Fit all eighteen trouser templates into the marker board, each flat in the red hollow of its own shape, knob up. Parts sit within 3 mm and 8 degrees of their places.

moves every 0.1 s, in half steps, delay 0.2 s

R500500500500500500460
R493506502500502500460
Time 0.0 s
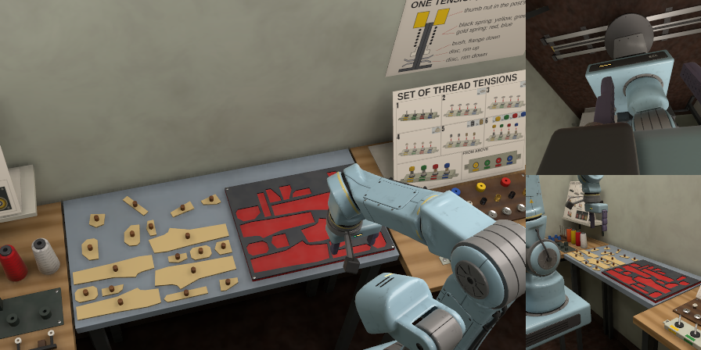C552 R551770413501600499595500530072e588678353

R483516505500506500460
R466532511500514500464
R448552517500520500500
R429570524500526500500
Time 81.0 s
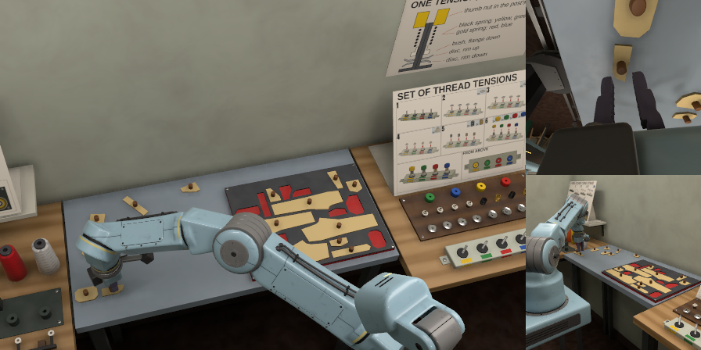C552 R426832421501600500446501584021e502754406

hold
hold
R500508500
R500518500
R500522500
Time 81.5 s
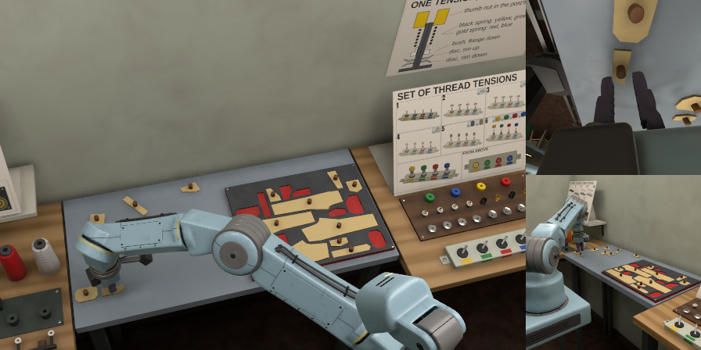C552 R426832421500600500446500584022e502754406

R499520502500500500494
R497512503
R497506503
R499502502
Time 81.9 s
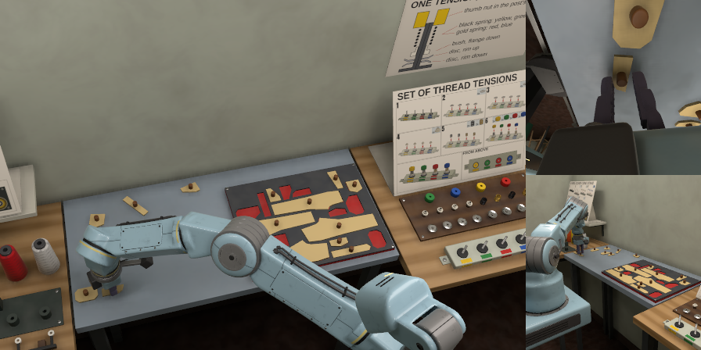C552 R426836421500600500446500584019e501757406

R500502500
R500502500500500500485
hold
hold
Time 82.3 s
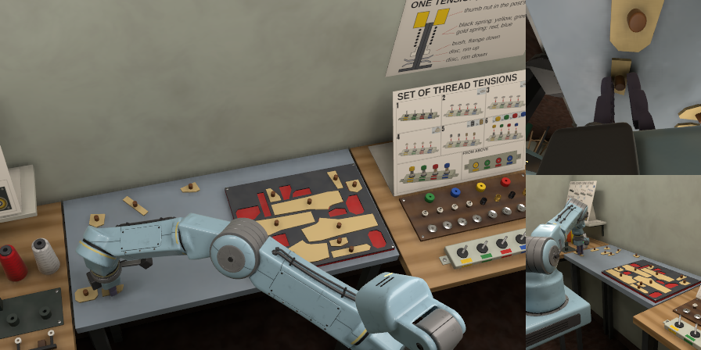C552 R426837421500600500446500584013e501757406

hold
hold
hold
R500480500
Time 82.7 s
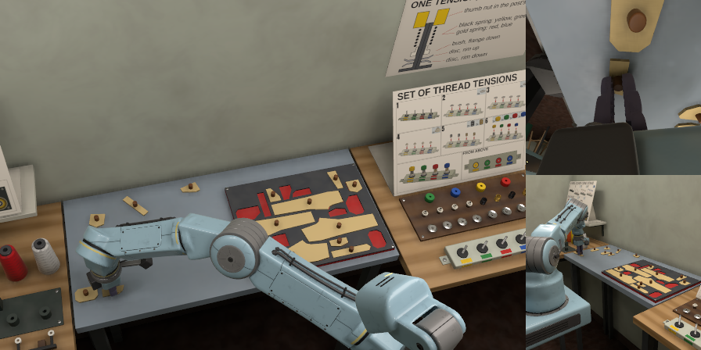C552 R426837421500600500446500584010e501757406

R502462501
R512456507500508500500
R527462517500520500500e526460521
R549472535500538500500
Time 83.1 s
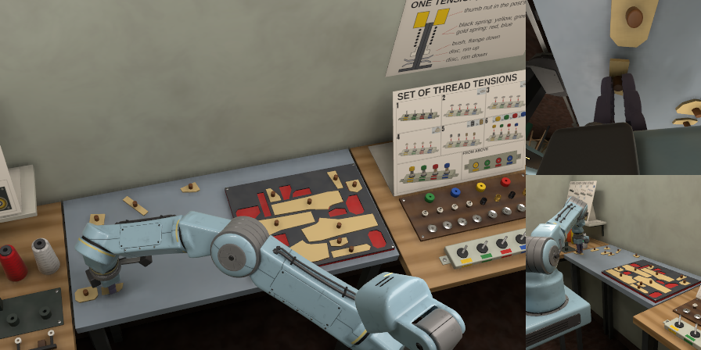C552 R426832421500600500447500585010e502753406

R571482550500554500500
R592492562498570499500
R607498571498582499500
R613500576500586500500
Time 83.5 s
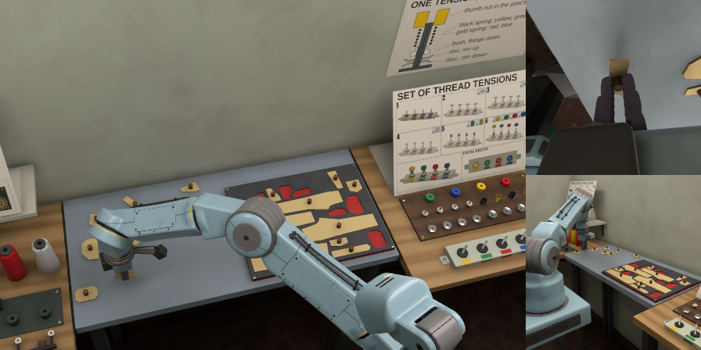C552 R438827430500600500477500597010e513741415

R612500575500584500500
R613500576500586500500
R609500575500586500500
R610500577500588500500
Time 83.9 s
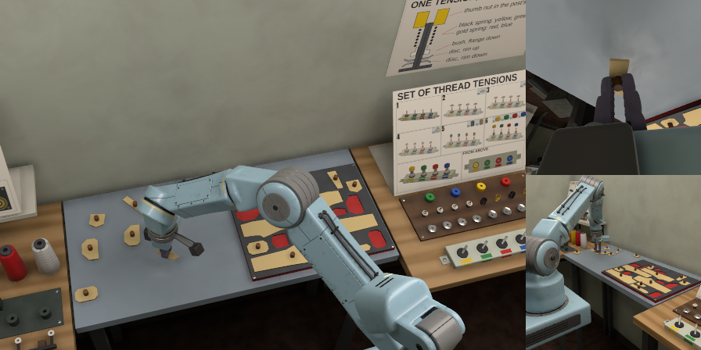C552 R462827446500600500540500592010e528729422

R612500575498584499500
R612500575498584499500e555480524
R612498575500584500500e554484523
R612500575500586500500e549490522
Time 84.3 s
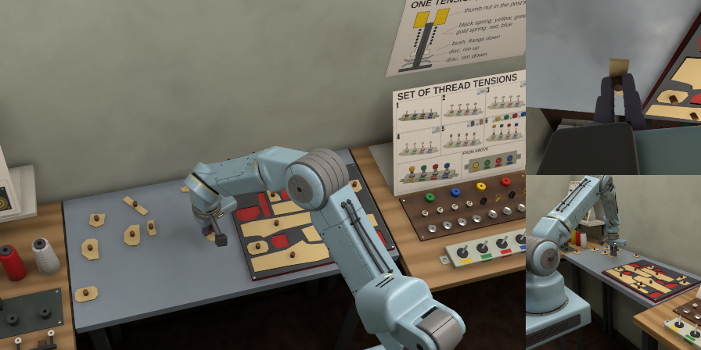C552 R487827463500600500588500548010e540723427

R610500577500586500500e546496522
R612500575501584498500e544500522
R612500575501584498500e541504523
R610502574500584500500
